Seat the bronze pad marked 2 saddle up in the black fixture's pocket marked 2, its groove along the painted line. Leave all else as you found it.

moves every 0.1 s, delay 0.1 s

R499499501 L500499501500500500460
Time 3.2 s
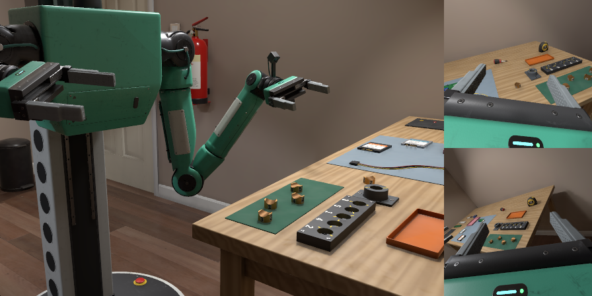C515 R459524403599507487486529406110e360596437 L564539521553507415418531451110e480610571

L502500498501501501460
L505502494503502502460
L509505489505503504468
L513508484507504506500
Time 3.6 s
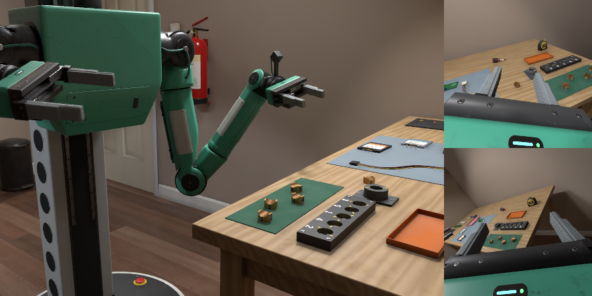C515 R459524403599507487486530406110e359596437 L565539519551510415417531454047e482609571

L517510479509506507500
L520513476511507508500
L522515475512508509500
L521517475512508509500
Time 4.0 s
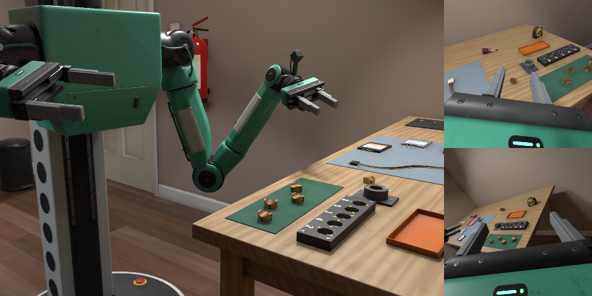C515 R459524403599507487486530406110e359596437 L573544510541527413410527466044e497606571

L520518475512508510500
L520520476513508510500
L519521477513508509500
L518523477512508509500
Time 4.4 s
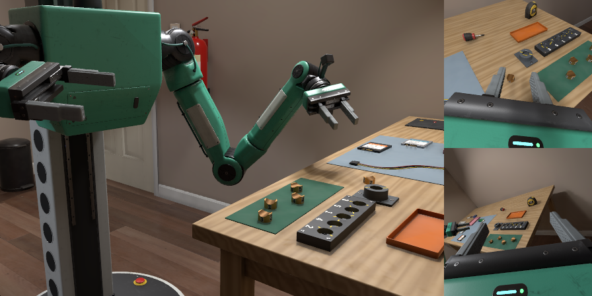C515 R459524403599507487486530406110e359596437 L582553499526548416404519481044e513599570

L516524478512508509500
L515526479512507509500
L513525482511507508500
L510523485510506507500
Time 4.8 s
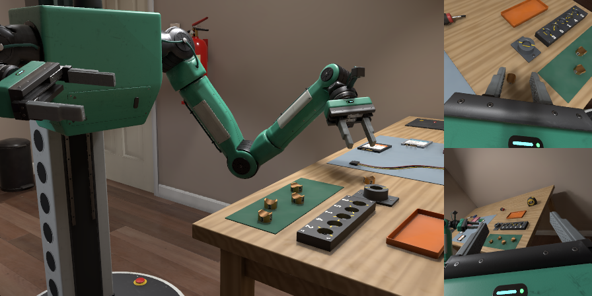C515 R459524404599507487486530406110e359596437 L589564489509564424400508494044e524592566

L506518489508505506500
L503513493505503504500
L502507497503502502500
L500502499
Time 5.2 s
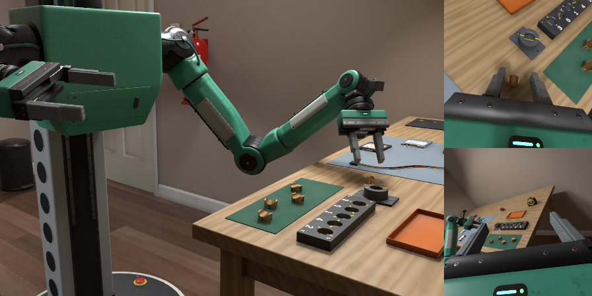C515 R459524403599507487486530406110e359596437 L592571485499572431400500501044e530588563

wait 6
L499498501
hold
hold
L500500501
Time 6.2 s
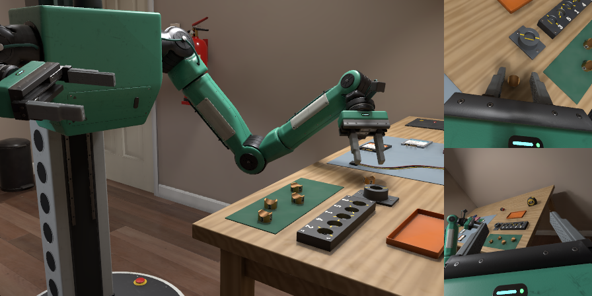C515 R459524404599507487486530406110e359596437 L592571485499573431400500502044e530588563

L501504500
L501509499
L501513499
L500514499
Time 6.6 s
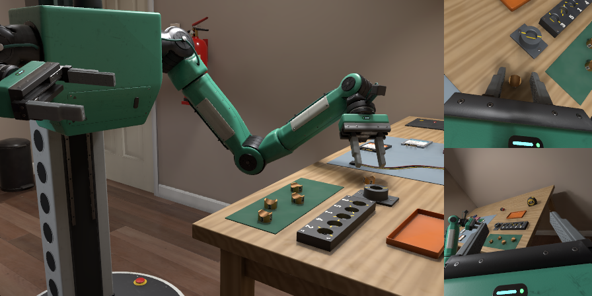C515 R459524404599507487486530406110e359596437 L592574484499573431400500502044e530588563

L500512500
L499509500
L500506501
L499504501
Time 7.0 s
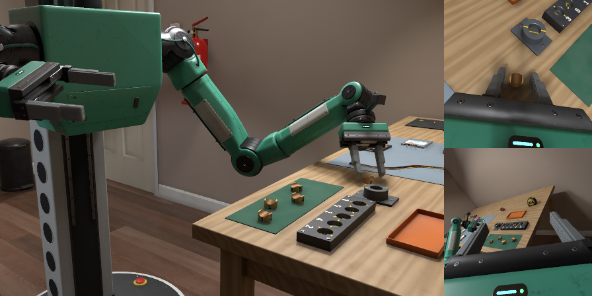C515 R459524404599507487486530406110e359596437 L593578484499573431400500502044e528590564

hold
hold
hold
L500499500500500500460
L500499500500500500460
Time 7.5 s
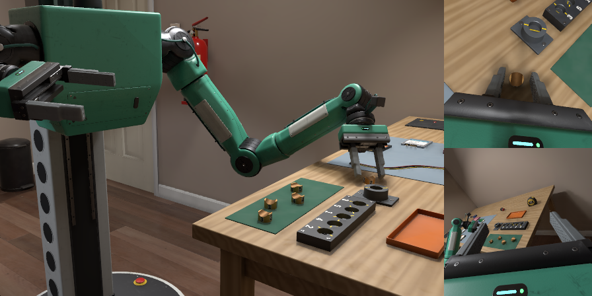C515 R459524404599507487486530406110e359596437 L592580484499573431400500502044e527590564

L500499501500500500468
hold
L499496500500499500500
L498491498
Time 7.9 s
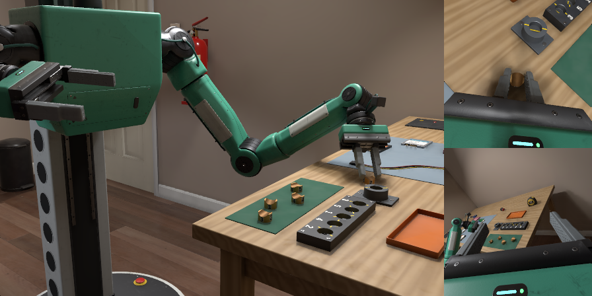C515 R459524404599507487486530406110e359596437 L593580484499573431400500502025e527590564

L494484492500498500500
L490480485500497500500
L484479475500496500500
L480482467500496500500
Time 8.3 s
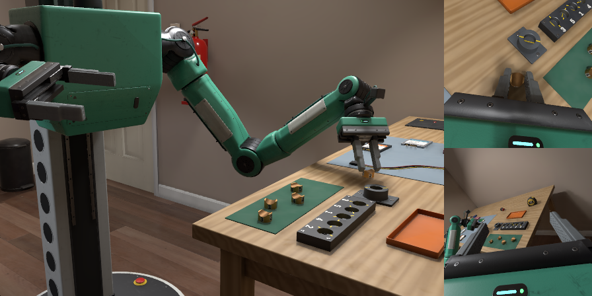C515 R459524404599507487486530406110e359596437 L590574480501573431400500498025e528589561

L476484460499495500500
L475488459499495500500
L475491459500495499500
L475493459500495499500
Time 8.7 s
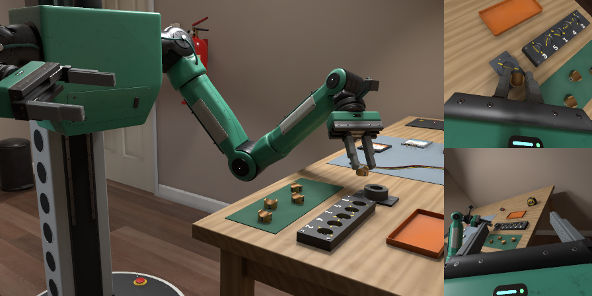C515 R459524403599507487486530406110e359596437 L580568463506572431400500491025e525589550

L474494458500494500500e489498473
L475495458499494500500e489497474
L475498459499495500500e485498471
L475499458499495500500e471499459
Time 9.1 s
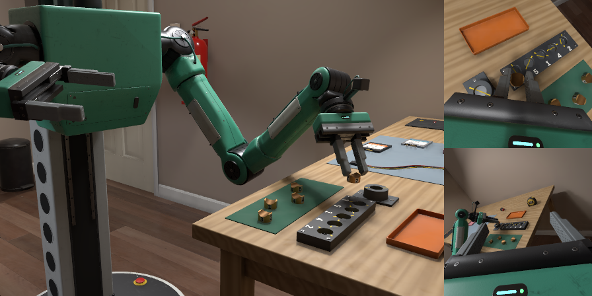C515 R459524403599507487486530406110e359596437 L571566447511573432401500484025e521588538

L475499459500495500500e458497450
L474500458500494500500e451494448
L474503459500494499500e460494461
L475506460500495499500
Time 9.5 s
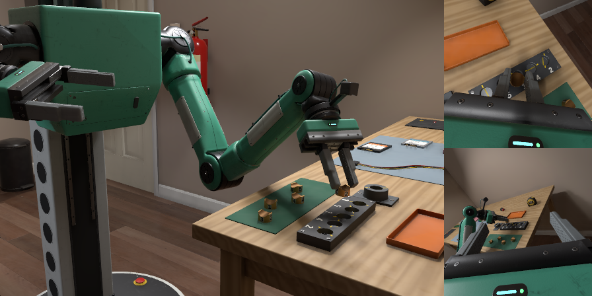C515 R459524403599507487486530406110e359596437 L561567429516572433403499476025e505587520

L477508463500495500500
L481508469500495500500
L485508476
L490508485499498500500
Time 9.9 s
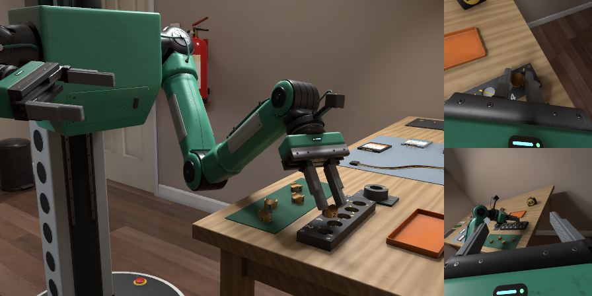C515 R459524403599507487486530406110e359596437 L550571412522573435405500469025e495584510

L494506492
hold
hold
hold
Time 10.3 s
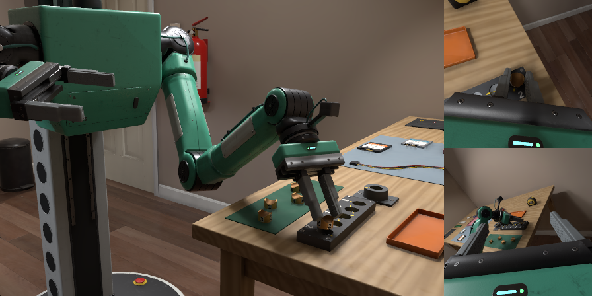C515 R459524403599507487486530406110e359596437 L548573409522572435405500467025e492584509

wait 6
L501499502500499500500
hold
hold
hold
hold
L500501502
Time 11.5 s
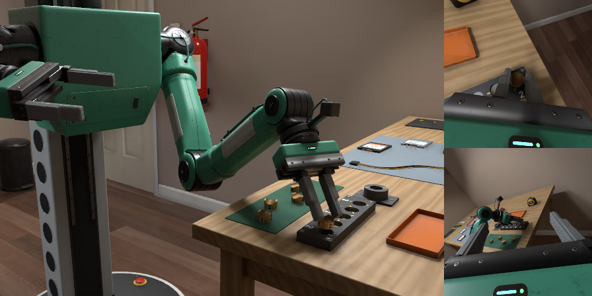C515 R459524403599507487486530406110e359596437 L548573409523572435406500467025e492584509

L500502502
L500502502e503501503
L500502502
L500502502
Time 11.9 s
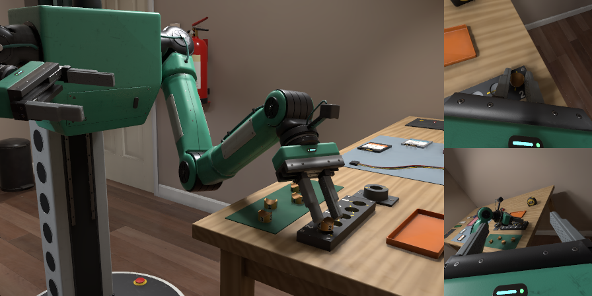C515 R459524403599507487486530406110e359596437 L548574409523572435406500467025e492585510

L500501501
L500500501
L500500501
L500501501
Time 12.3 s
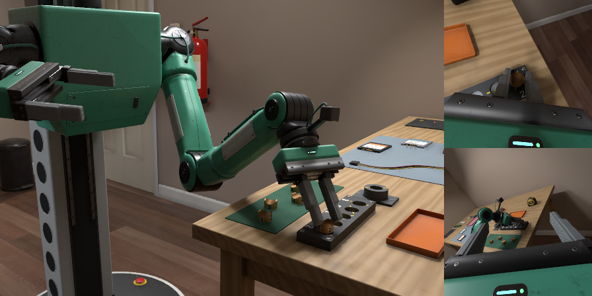C515 R459524403599507487486530406110e359596437 L548575409523572435406500467025e492585510

L500502501
L500502502
L500503502
L500503502
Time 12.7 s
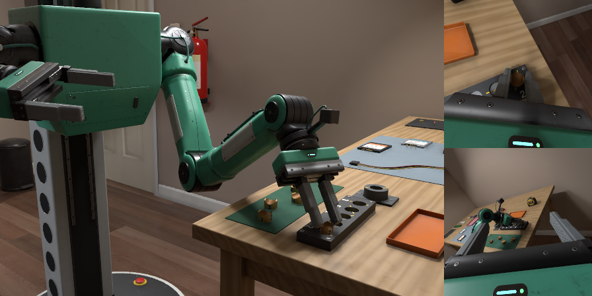C515 R459524403599507487486530406110e359596437 L548576409523572435406500467025e492585510

L500503501
L500502502
hold
hold
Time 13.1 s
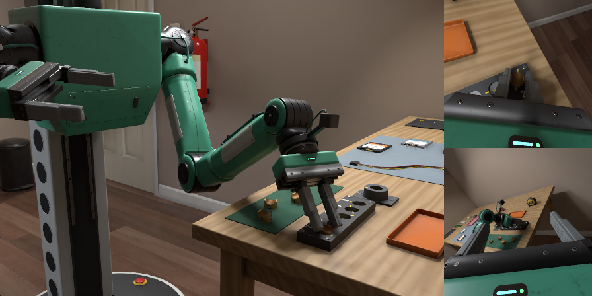C515 R459524403599507487486530406110e359596437 L548578409523572435406500467025e491586511

hold
L500499502500499500525
L500498502
hold
L500496501
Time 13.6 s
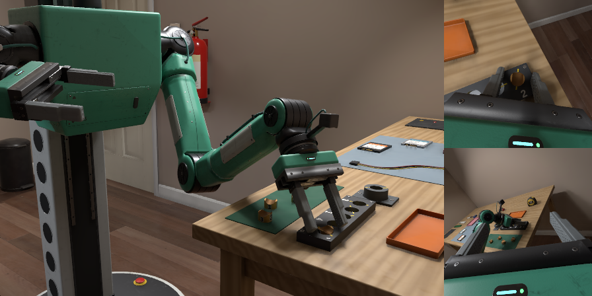C515 R459524403599507487486530406110e359596437 L548578409523572435406500466050e491586511

L500490502
L499481504
L497468509e507492493
L495458515e509490492
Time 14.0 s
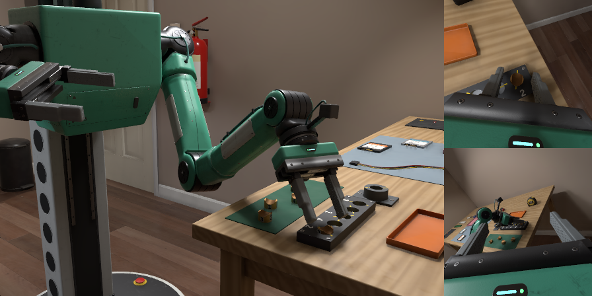C515 R459524403599507487486530406110e359596437 L548572410523572435406500466050e491585510

L493454521e508490492
L492455524e507490492
L493465521
L495476515
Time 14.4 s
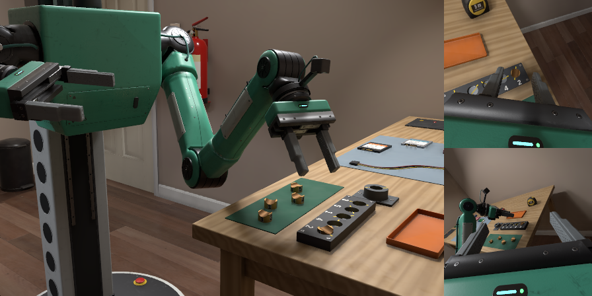C515 R459524403599507487486530406110e359596437 L545554418524572435406500466050e494582507

L498488508
L499496503
hold
hold
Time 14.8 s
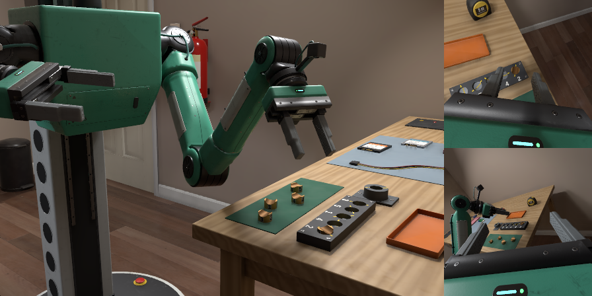C515 R459524403599507487486530406110e359596437 L544550421523572435406500466050e495580506

hold
hold
hold
hold
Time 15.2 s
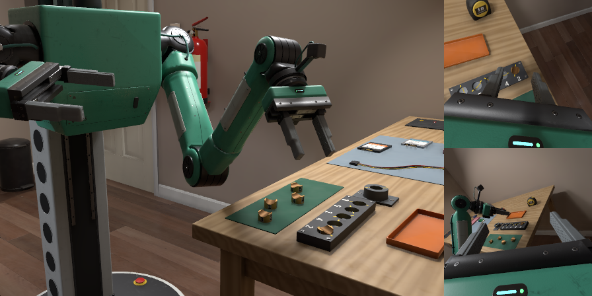C515 R459524403599507487486530406110e359596437 L544550421523572435406500466050e495580506

hold
hold
hold
hold
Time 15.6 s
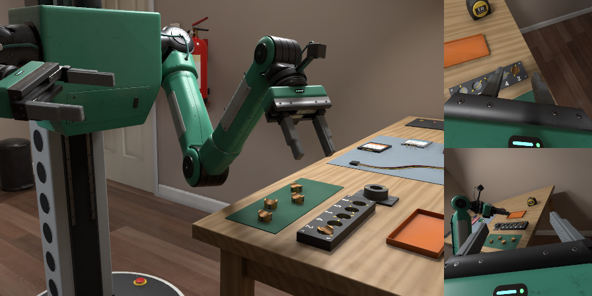C515 R459524403599507487486530406110e359596437 L544550421523572435406500466050e495580506

done
